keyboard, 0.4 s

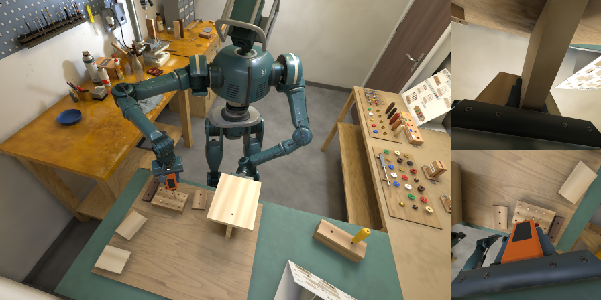R -184 770 519, 1 100 0, -97 1 -26, 42. L 96 865 498, -25 -2 -97, 97 0 -25, 18. Base. Camera 978, 4 74 67, 100 -5 0

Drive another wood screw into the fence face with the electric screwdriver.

R> f6 x10 L> x17
